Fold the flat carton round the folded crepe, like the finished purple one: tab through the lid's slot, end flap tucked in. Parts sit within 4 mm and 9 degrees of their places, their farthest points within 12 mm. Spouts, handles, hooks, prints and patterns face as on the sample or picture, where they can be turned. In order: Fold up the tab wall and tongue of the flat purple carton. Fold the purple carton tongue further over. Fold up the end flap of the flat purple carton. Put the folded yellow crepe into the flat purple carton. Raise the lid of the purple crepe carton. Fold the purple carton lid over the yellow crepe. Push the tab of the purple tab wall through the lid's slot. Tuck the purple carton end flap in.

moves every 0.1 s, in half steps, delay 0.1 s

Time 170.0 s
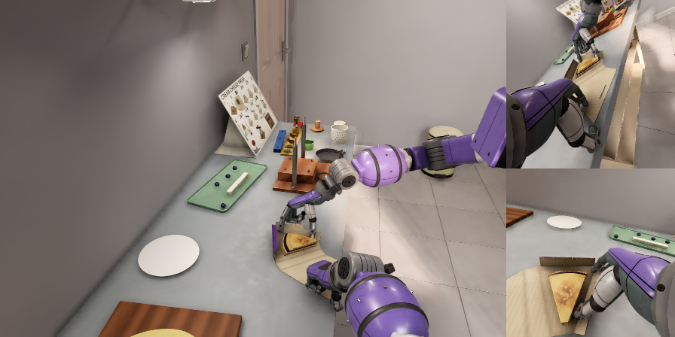C529 R529675464483591463409499542054t518498625i516592626m506543570r490540563e634622484 L541679406498600505546505411027t517482606i516424607m506457574r490460566e564623309

Rt497503500i499499500m500500497 L492500512
Ri499500500m500500499r500501498 L496500508
Rt497502500m500500501r500501500 L498498504
Ri499501500m500500502r500501501 L498494502
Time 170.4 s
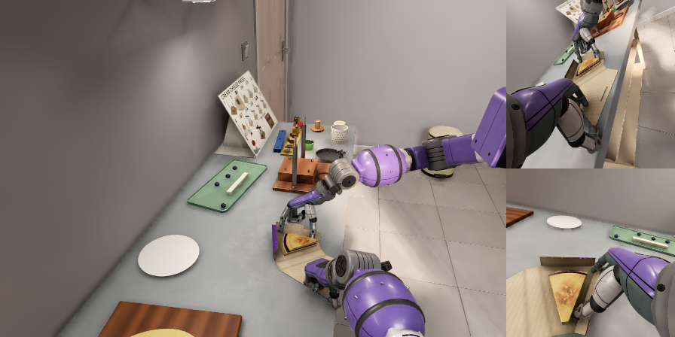C529 R529675464483591463409499542055t517499625i516593626m506544567r490541560e634622484 L540679408498600505546505411027t516483606i516424607m506457574r490460566e564623311

Rt498501500m500500503r500500502 L498486502
Rr500500502 L498480504
Rm500500502r500499502 L496472506
Rt498500500m500500502r500500502 L496464508e486476502
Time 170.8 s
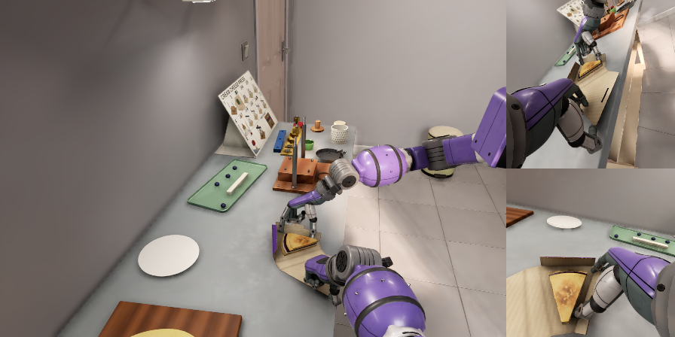C529 R529675464483591464409499542055t517499624i516593626m506544570r490541562e634622484 L540675408497600505546505411027t516483607i516424607m506457574r490460566e563622310

Ri500502499 L494456510
Rr500500501 L492452516
L491448520502500500500t499499500
Ri499502500m500500501 L489444526506500504500t499498500
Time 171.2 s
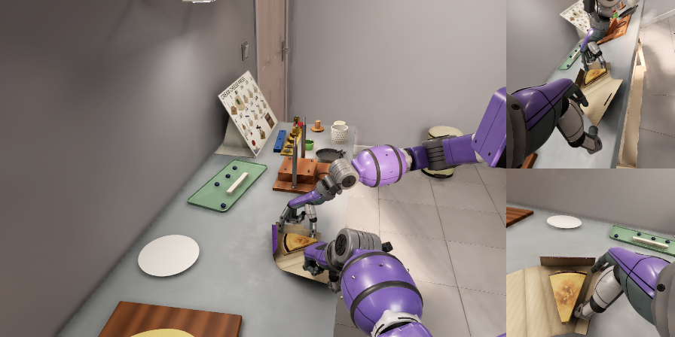C529 R529675464483591463409500542055t518499624i516593625m506543572r490541564e634622484 L539666410497600505546506411028t516484607i516424607m506457574r490460566e561617311

Rr500500501 L487448530510500506500
L485450534512500508500t500498499
L483456535512500508500t500498499
L483466535512500506500
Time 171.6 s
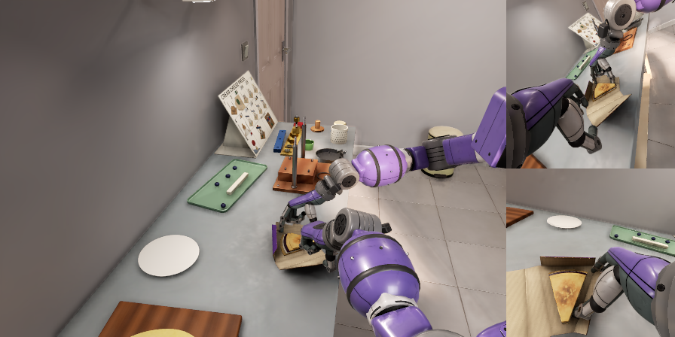C529 R529675464483591463409499542054t518499624i516593626m506543573r490541565e634622484 L537655416493599512545514412027t516482607i516424607m506457574r490460566e559614314

L485474534510500504500
L485480532510500504500t500501500
L485482532510500506500
L485486534508500506500
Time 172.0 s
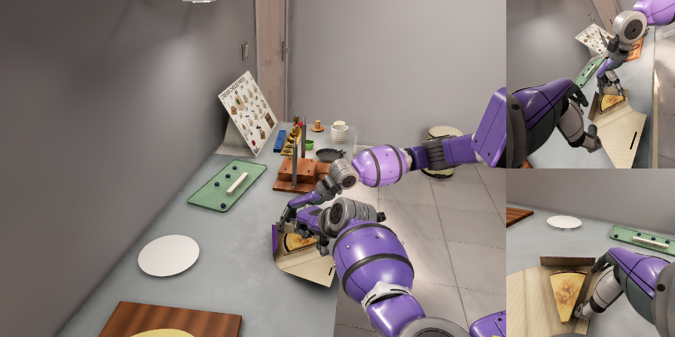C529 R529675464483591463409499542055t518499624i516593626m506543573r490541565e634622484 L533649425489597521544523413026t516482606i516424607m506457574r490460566e558613319

L485490534508500504500e497494524
L485492534
L485494532504500502500
L489496528
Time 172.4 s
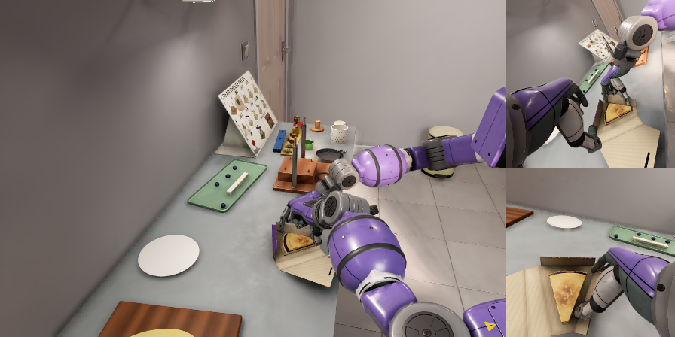C529 R529675464483591463409499542055t518499624i516593626m506543573r490541565e634622484 L531647431488596524544527414027t516482606i516424607m506457574r490460566e558612323

L493498518
L494500510
hold
hold
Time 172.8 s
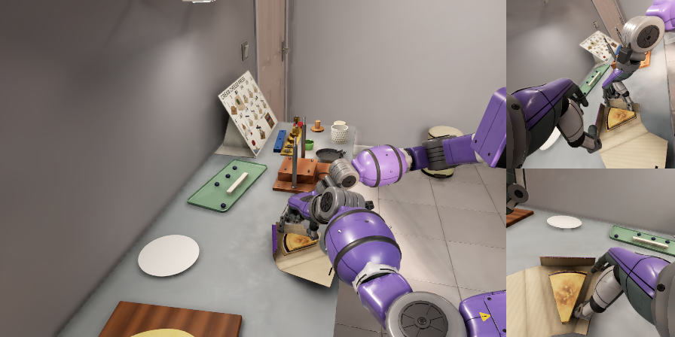C529 R529675464483591463409499542055t518499624i516593626m506543573r490541565e634622484 L529646434487596525544528415027t516482606i516424607m506457574r490460566e558612327

L500500500
hold
L502506494
L507516478498500500500
L515528460498500498500
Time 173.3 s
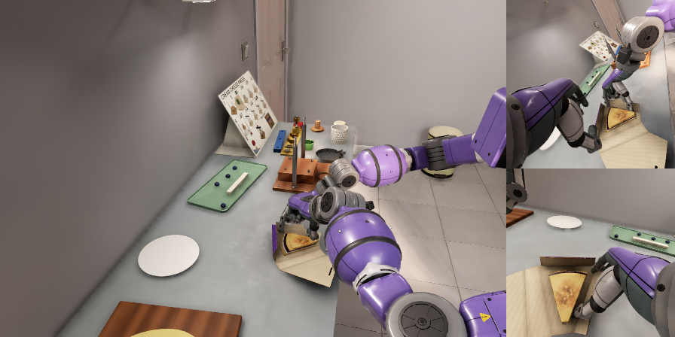C529 R529675464483591463409499542055t518499624i516593626m506543573r490541565e634622484 L530646434487596525544528415027t516482606i516424607m506457574r490460566e558612327

L520536443498500498500
L524544431498500498500
L526544429496500498500
L526546431
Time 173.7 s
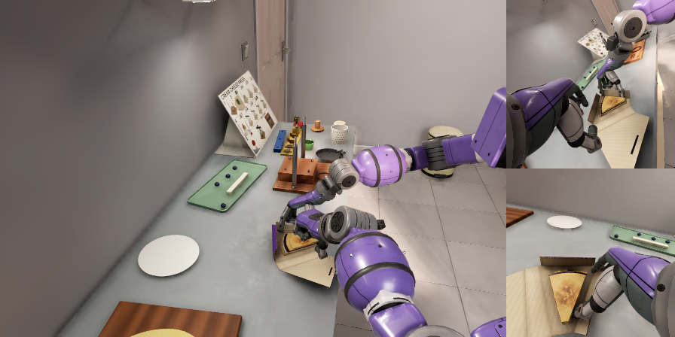C529 R529675464483591463409499542055t518499624i516593626m506543573r490541565e634622484 L534653422488596524544527414027t516482606i516424607m506457574r490460566e560617316

L524550437
L519554449498500498500e521516451
L513554466
L506544484
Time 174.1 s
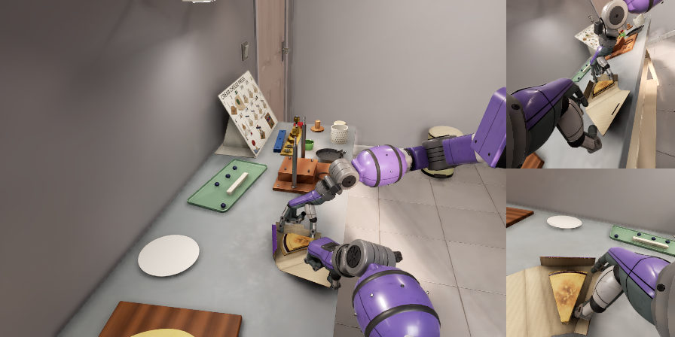C529 R529675464483591463409499542055t518499624i516593626m506543573r490541565e634622484 L539663409488597522544525414027t516482606i516424607m506457574r490460566e565622303

L502526494
hold
hold
hold
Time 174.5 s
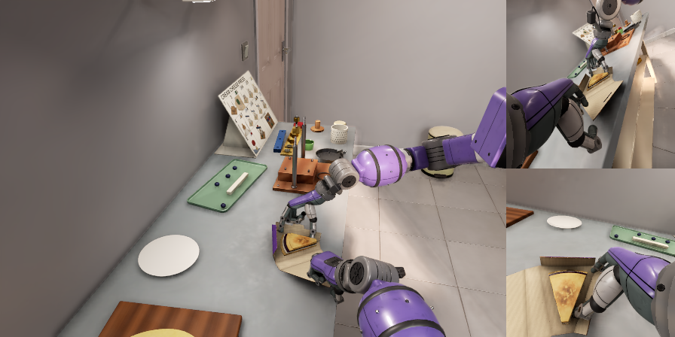C529 R529675464483591463409499542055t518499624i516593626m506543573r490541565e634622484 L541669406489597522544525414027t516482606i516424607m506457574r490460566e567624301

L496498510
L496498516
L496500516
L496502512
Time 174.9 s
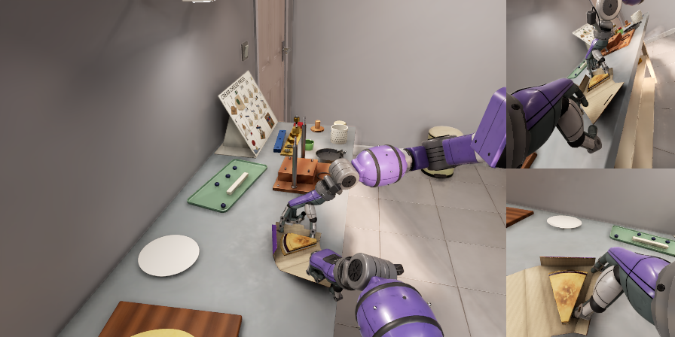C529 R529675464483591463409499542055t518499624i516593626m506543573r490541565e634622484 L540669408489597522544524414027t516482606i516424607m506457574r490460566e567624302

L494502508
L494502506
L494498508498502500500
L494494512498502498500
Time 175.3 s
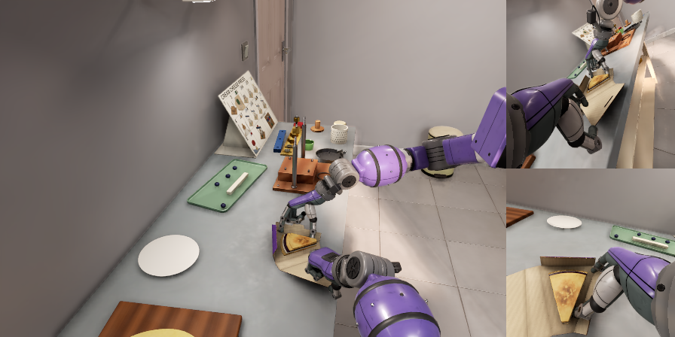C529 R529675464483591464409499542054t518499624i516593626m506543573r490541565e634622484 L540669410489597522544524414028t516483607i516424607m506457574r490460566e566624304

L494488514496500498500t500499500
L494482514494500496500
L493474518492500496500
L491472522490500494500t500497499
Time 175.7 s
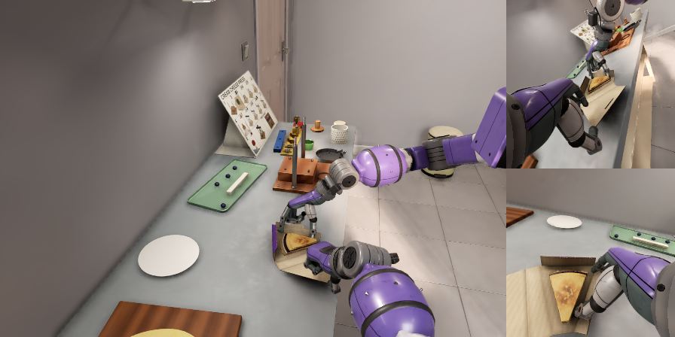C529 R529675464483592464409500542054t517499625i515594626m506543573r490541565e634622484 L539666411491598518544520413029t516484607i516424607m506457574r490460566e564622306

L487466528488500494500
L485464532488500492500
L483468537486500492500t500497499
L483470541486500492500t500497499
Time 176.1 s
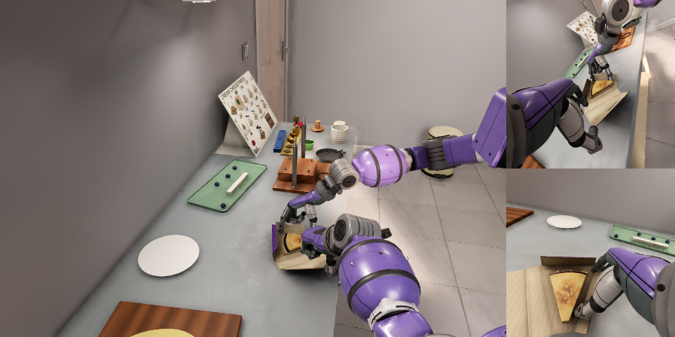C529 R529675464483592464409500542054t517499625i515594626m506543573r490541565e633622484 L537657416496600508545509411028t517483607i516424607m506457574r490460566e558613316

L481472545486500492500
L479476547486500492500
L479482549486500494500t499498499
L481490545486500494500e498466568
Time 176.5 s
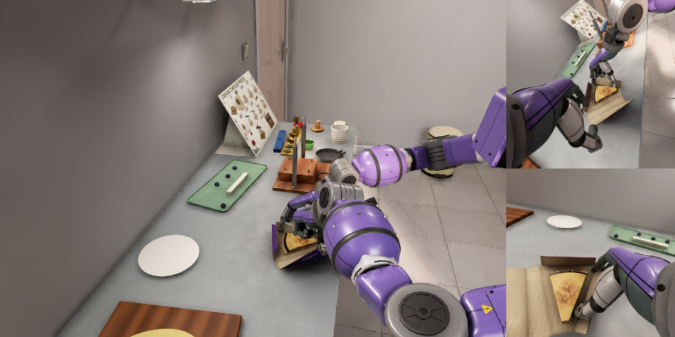C529 R529675464483592464409500542054t517499625i515594626m506543573r490541565e633622484 L534650423501600499545498411026t517482606i516424607m506457574r490460566e556607327

L483496541488500494500e500462564
L483498539490500494500e504460558
L485502530492500496500
L487504524494500498500t500501501
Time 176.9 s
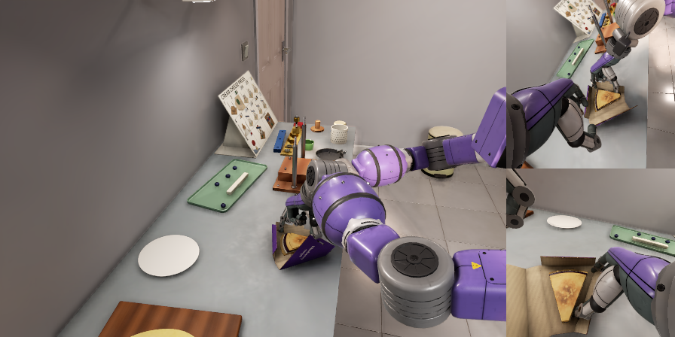C529 R529675464483591463409500542054t517499625i515594626m506543573r490541565e633622484 L531647431505599490545489411025t516481606i516424607m506457574r490460566e556598340

L490506514496500498500
hold
Lt501501500
hold
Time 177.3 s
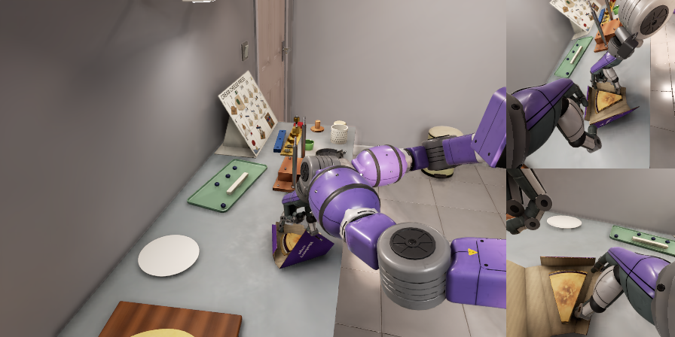C529 R529675464483591463409499542055t518499624i516593626m506543573r490541565e634622484 L530648433506599487544486412026t516482606i516424607m506457574r490460566e557597346

Lt500501500
hold
L500502500
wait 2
L498502502
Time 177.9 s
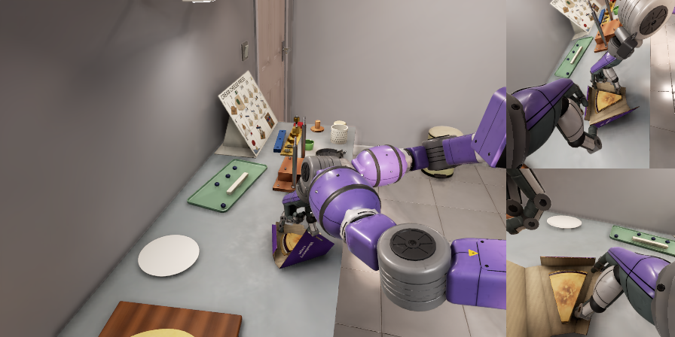C529 R529675464483591463409499542055t518499624i516593626m506543573r490541565e634622484 L530648433506599487545486412027t516483607i516424607m506457574r490460566e557597346

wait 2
L494502510
L493502518
L491502520
L492502516
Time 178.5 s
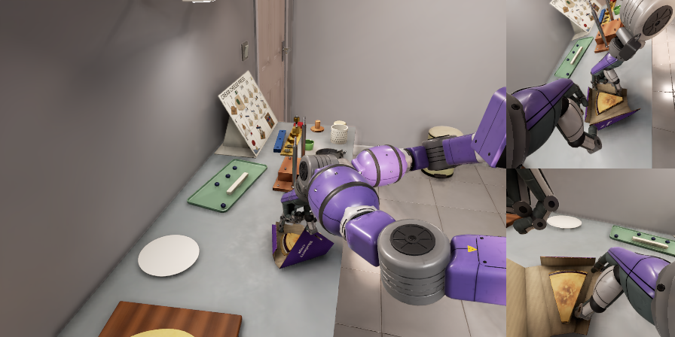C529 R529675464483591463409499542055t518499624i516593626m506543573r490541565e634622484 L529648436506599487544486412027t516483607i516424607m506457574r490460566e558597349

L494502510
L498502504
L502502490
L507500476
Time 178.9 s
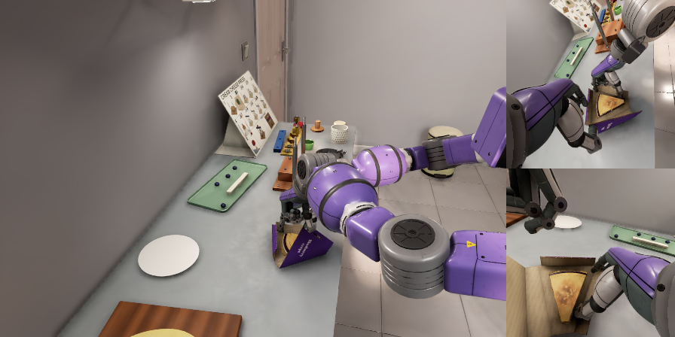C529 R529675464483591463409499542055t518499624i516593626m506543573r490541565e634622484 L529648437506599487544486412027t516483607i516424607m506457574r490460566e559597351

L515496466504500502500
L523494461506500504500
L531494457506500502500
L537498459506500502500t500503501i499497501e486502438
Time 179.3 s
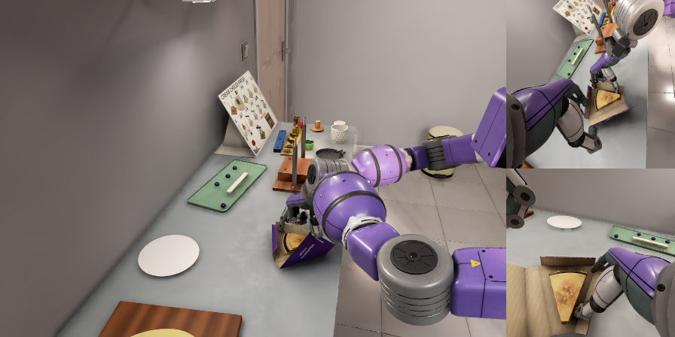C529 R529675464483591463409499542055t518499624i516593626m506543573r490541565e634622484 L533647429504599491545490411027t516483607i516424607m506457574r490460566e556598341

L545506465t499508509i498491510
L555516472504496500500t500511515i499486518
L569530470502488500500t496516515i499483515
L581546464500482500500t500517510i500486508
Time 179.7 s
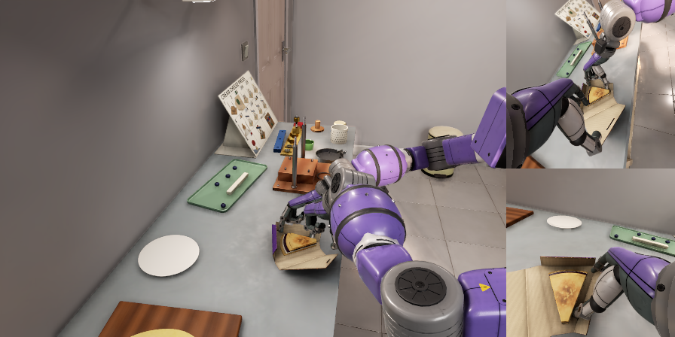C529 R529675464483591463409499542055t518499624i516593626m506543573r490541565e634622484 L543649422503600495547494412043t516492618i514411622m506457574r490460566e554600329

L587552461500478500500t503517503i501490501
L587550461500478500500t502511499i501491498
L587550461500478500500e518546485
L587550461500478500500i500494498e520548491
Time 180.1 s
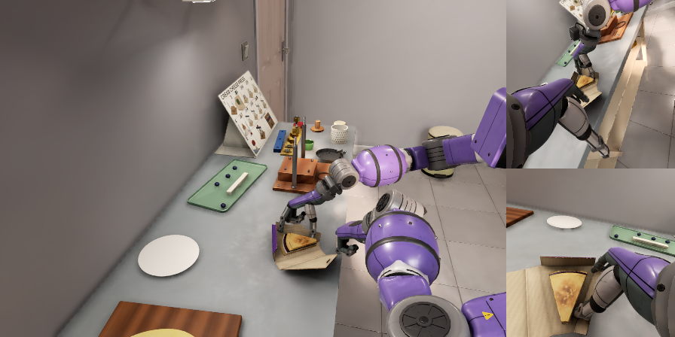C529 R529675464483591463409499542055t518499624i516593626m506543573r490541565e634622484 L562659414503600495560495420068t516511623i515400625m506457574r490460566e556609323

L573544468500480500500t499501500e520544497
L555534474500484500500e518538499
L532520487e510522502
L510508496500498498500
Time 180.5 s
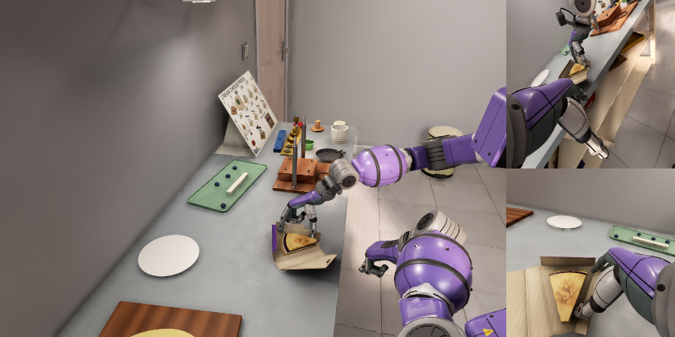C529 R529675464483591463409499542054t518499624i516593626m506543573r490541565e634622484 L577667407503600497570496429071t515512623i515397624m506457574r490460566e561619322

hold
L498500502
hold
hold
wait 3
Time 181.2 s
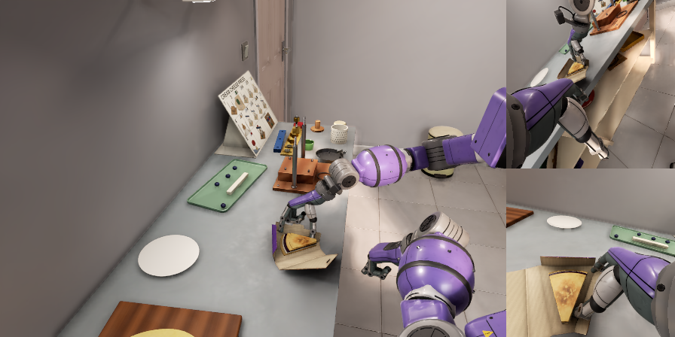C529 R529675464483591463409499542055t518499624i516593626m506543573r490541565e634622484 L577668407504600497570495429071t515512623i515396624m506457574r490460566e561619322

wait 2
Lt501500500i500497499
Lt520487503i501494498m500500508r500500502
Lt550458495i505477488m498487535r500500519
Lt559428477i509469481m497441551r497471550
Lt535411458i510468476m498398524r493419545
Lt497422456m500408497r493399513
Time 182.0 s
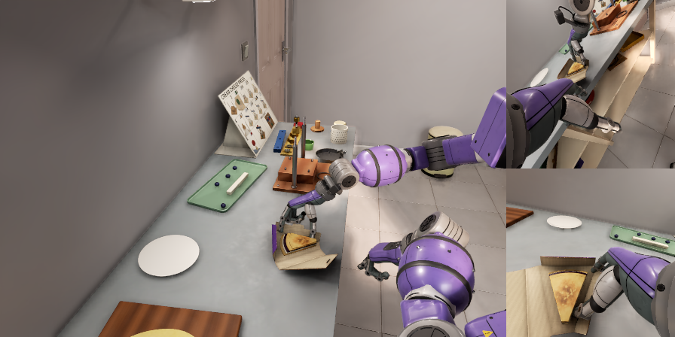C529 R529675464483591463409499542055t518499624i516593626m506543573r490541565e634622484 L577668407504600497570495429051t562477620i520378616m504444610r490459588e561619322

Lt481451470r496425486
Lt482478487m501485489
Lt490492496i501498497m500492493r500490491
L498504500t494497499m500494494r500495494
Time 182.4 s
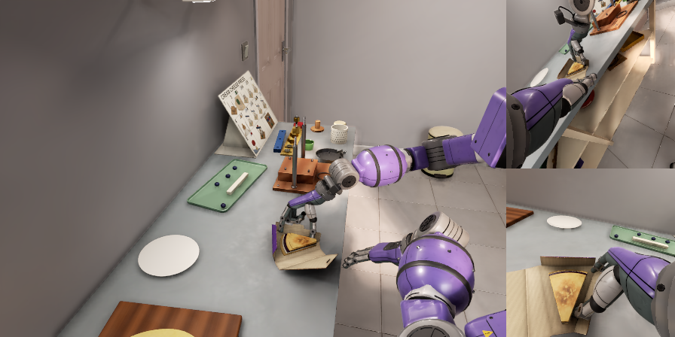C529 R529675464483591463409499542055t518499624i516593626m506543573r490541565e634622484 L577668407504600497570495429029t562399576i526358600m504352608r483361603e561619322

L492514502i500499498
L486526506i500497497
L476536515
L469538523500502500500
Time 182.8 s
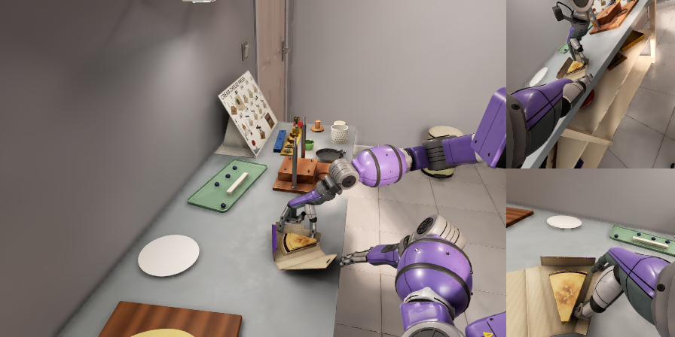C529 R529675464483591463409499542055t518499624i516593626m506543573r490541565e634622484 L576670408504600496570495429028t556396575i526359601m504347602r483356597e561620322

L455536529500504500500i500499499
L449526529500508500500i500499499e496490512
L447514522500510500500i500499498e490482506
L452506511502508502500e490482496
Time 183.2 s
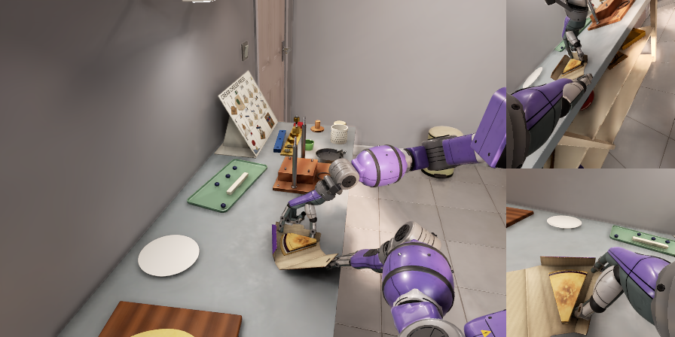C529 R529675464483591463409499542055t518499624i516593626m506543573r490541565e634622484 L567677413504600496568494427029t556396575i527357598m504346602r483356597e562620324

L456504503502508502500e494488488
L464502499504508502500i500500499e496492486
L474496501504506502500i500500499
L484492504504502504500
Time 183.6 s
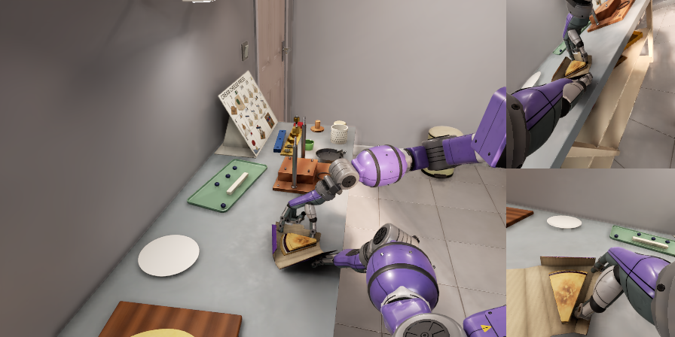C529 R529675464483591463409499542055t518499624i516593626m506543573r490541565e634622484 L558678414502600497563497422028t556396575i526360601m504347602r483356597e560617322

L488488510504500504500i500499499
L492488512504500504500i501496495
L494486516504500504500
L494488516504500502500
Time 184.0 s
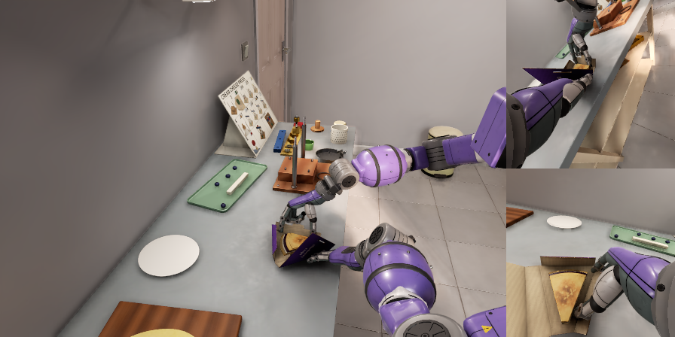C529 R529675464483591463409499542055t518499624i516593626m506543573r490541565e634622484 L556676416500600500562500422027t556396575i526360602m504348604r483356597e560617322

L493492518504500502500i500497496m501498497
L491496518504500504500m501497497
L491500518504500504500
L492502516m501498497
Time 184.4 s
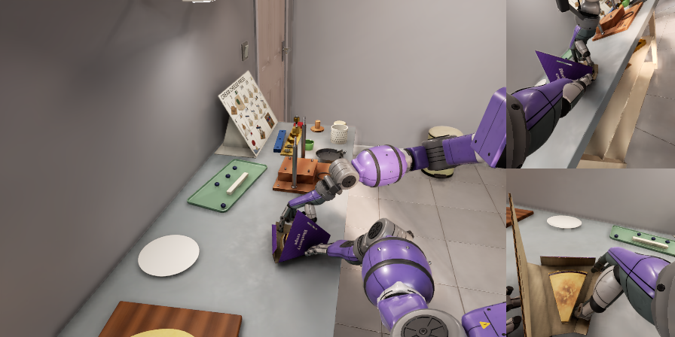C529 R529675464483591463409499542055t518499624i516593626m506543573r490541565e634622484 L554674419498600502562503422028t556396575i526360601m504347603r483356597e560617324

L496502510502500500500m501497497
hold
Lm501499499
hold
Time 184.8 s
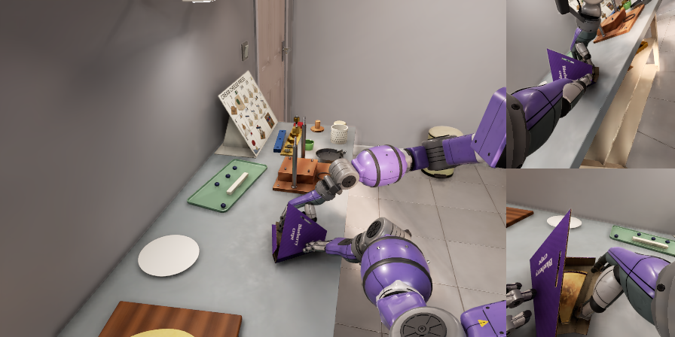C529 R529675464483591463409499542055t518499624i516593626m506543573r490541565e634622484 L554674421497600504562505422029t556396575i526360601m505344599r483356597e560617325

R502516498498500498500 L496504502500500502500m500502502
R504516498494500500500 L494510508506500506500m500501501
R504516500488500504500 L494516514512500510500m500502502
R504518502482500507500 L494518516512500510500
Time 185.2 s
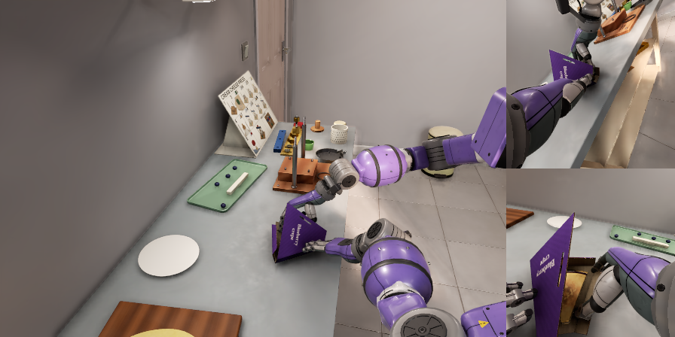C529 R529675464482591462409499542054t517499625i515594626m506543573r490541565e634622484 L553675422495600506562508422029t556396575i526360601m505345600r483356597e561618325

R504518502480500507500 L494514516510500508500
R504518502476500509500 L493508518m500501502
R504518504476500509500e508496504 L493500518
R504518502478500509500e506498502 L494488512494500496500m501502502e491478518
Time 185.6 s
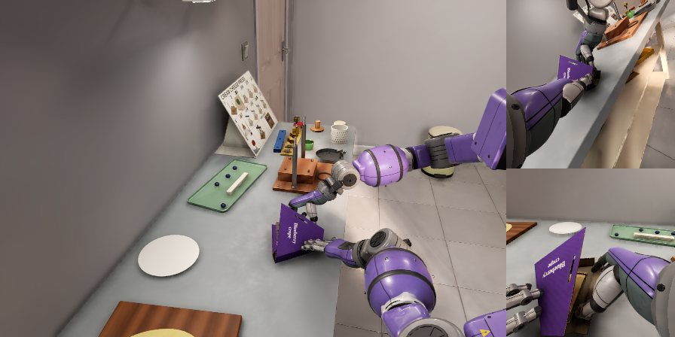C529 R529675464476583450409500542055t517499625i516594626m506543573r490541565e636621485 L552677426489598514562518423028t556396575i526360601m504346601r483356597e563623326

R504518502482500507500e506504498 L496480504490500492500m501500500e484468516
L496478504e486470514
R502514500496502500500 L496486508496500496500m501500499e492484512
R502514498 L492498514500500500500m501500500
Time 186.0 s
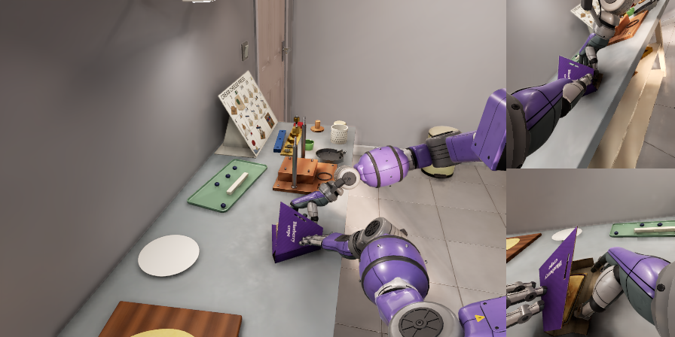C529 R530675465472575440409499542055t518499625i516594626m506543573r490541565e637620485 L551674427492599510562512423028t556396575i526360601m504347602r483356597e561618329

L491508520504500502500m501500500
L494514516502500502500
L494510510498500500500
Lm500501500
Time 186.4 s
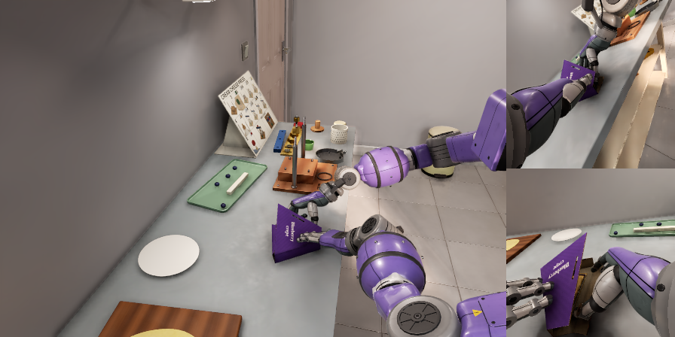C529 R530675465471574440409499542056t518498624i516595626m506543573r490541565e637620485 L550674430491599511562514423028t556396575i526359601m505347602r483356597e561618332

L498504502
Lm499500500
hold
hold
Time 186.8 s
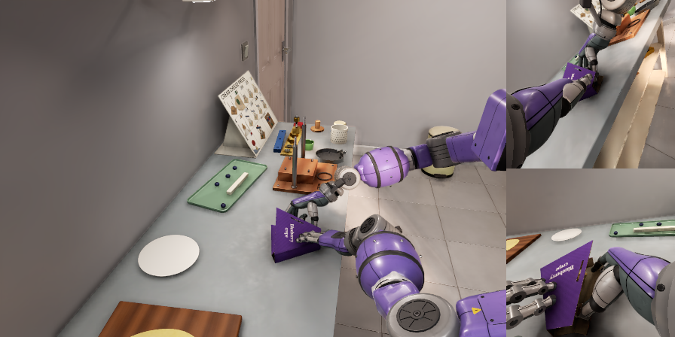C529 R530675465471574440409499542056t518498624i516595626m506543573r490541565e637620485 L549675431491599510562513423028t556396575i526359601m505346601r483356597e562619332

R502512496 L500504498
R502508498 L502508496m500501501
R504502498 L502506496
R504494502
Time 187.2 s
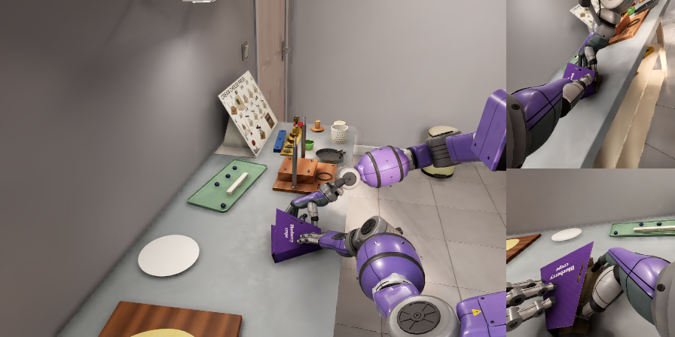C529 R530675465471574440409499542055t518499625i516595626m506543573r490541565e637620485 L550676430491599510562513423029t556396575i526359600m504345600r483356597e562619332

R504484508498500500500 Li501497496
R506476514496500500500 Lm500502503
R511474520496500502500
R511480526496498502500t499499500i500501500m500500502r500500501 Lm499503503
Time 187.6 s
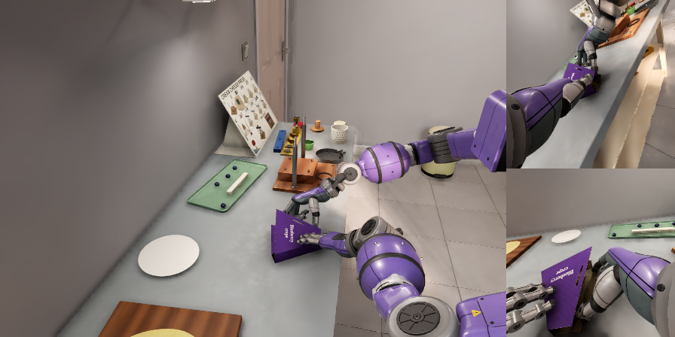C529 R531671467471573439409500542055t516499624i515595626m506543573r490541565e639617487 L550676430491599510562513423029t556396575i527359600m505346601r483356597e562619332

R513492528 Lm499502502
R513506526m500500501
R509520520502502498500 Lm500502502
R504526510
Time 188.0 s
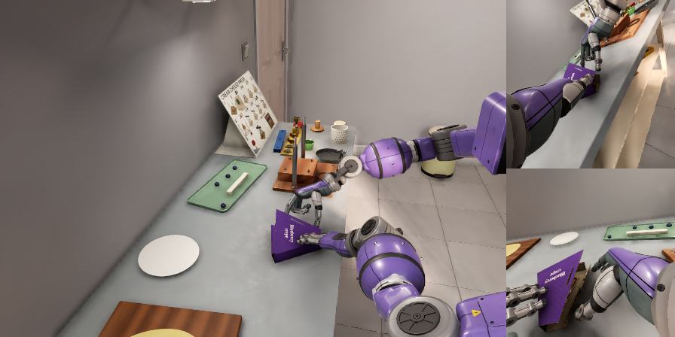C529 R533670472471572437409500542057t515498624i515596626m506543574r490541566e641616487 L550676430491599510562513423029t556396575i527359600m504346601r483356597e562619332

R498522498502500500500 Lm500503503
R494514488
R491504480498500502500
R491498480494500502500 Lm500503503
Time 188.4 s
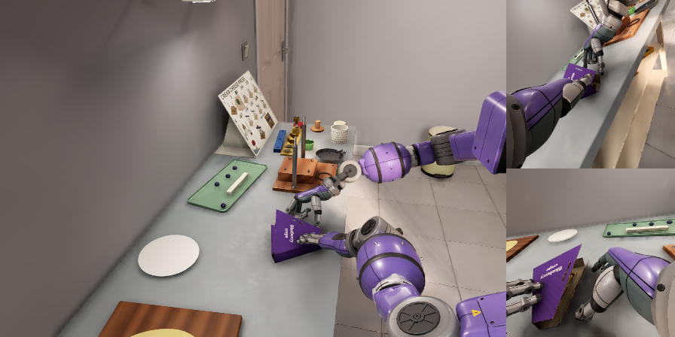C529 R533674471471573438409500542057t515498624i515596626m506543574r490541566e640619486 L550675430491599510562513423028t556396575i527359600m504347602r483356597e562619332

R494496484
R496496490 Lm500503504
R498496494 Lm500503504
hold
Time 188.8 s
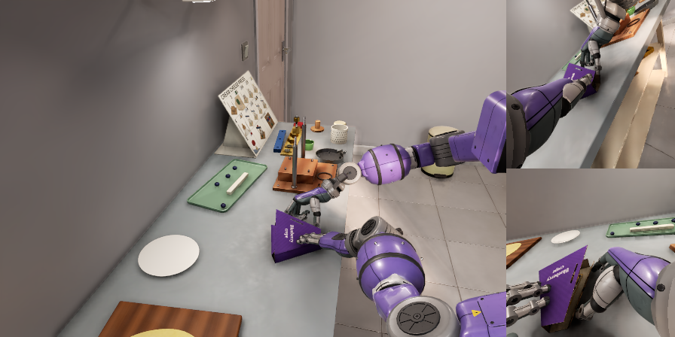C529 R532673468471571436409500542057t515498624i515596626m506543574r490541566e640620485 L550675430491599510562513423028t556396575i527359600m504347602r483356597e562619332

Lm500502503
hold
Lm500502502
R498498498 L500500498m500505504
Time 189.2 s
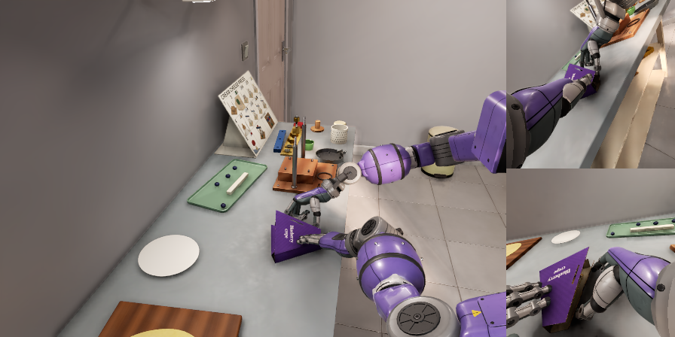C529 R532673468471571436409500542057t515498624i515596626m506543574r490541566e640619486 L550676430491599510562513423028t556396575i527359600m504347603r483356597e562619332

R498498496 L500498498498500496500
R498498496 Lm500502501
R498498496 L500502498496500496500m500501501
L500504498494500496500m500502502
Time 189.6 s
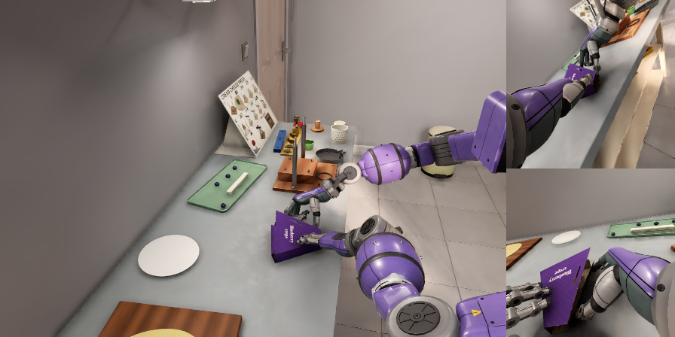C529 R531673467471571436409500542057t515498624i515596626m506543574r490541566e639619486 L550675430493599509562512423028t556396575i527359600m504348603r483356597e561619331

L500504500492500494500
L500508500i500498497m500502503
L500508500
R500500498 L500508498
